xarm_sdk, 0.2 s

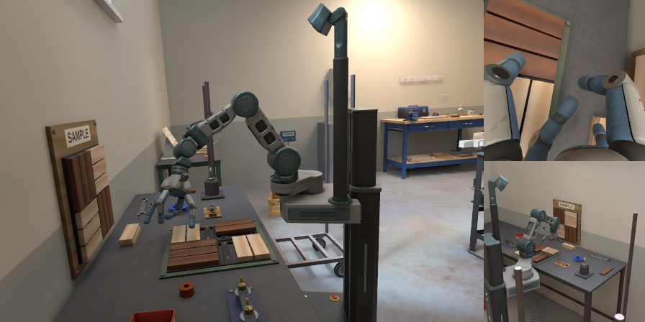R 524 432 90, 9 54 -84, 98 -19 -1, 155, tips 0 -87 158, 41 0 158, 0 87 158, 13 0 136. Base. Camera 98 1352 467, 18 -97 -19, -98 -17 -6
arm.set_servo_cartesian([523.5, 431.9, 89.7, -179.0, -33.2, 78.2])
arm.set_gripper_position(822)
arm.move_thumb(0.0, -87.4, 157.6)
arm.move_index(41.2, 0.0, 157.6)
arm.move_middle(0.0, 86.8, 157.6)
arm.move_ring(12.6, 0.0, 135.9)
base.move(0.0, 0.0, 0.0)

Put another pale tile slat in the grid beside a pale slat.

arm.set_servo_cartesian([546.1, 424.7, 91.5, -179.6, -33.1, 69.0])
arm.set_gripper_position(820)
arm.move_thumb(0.0, -86.5, 157.4)
arm.move_index(40.9, 0.0, 157.5)
arm.move_middle(0.0, 86.7, 157.7)
arm.move_ring(12.7, 0.0, 135.9)
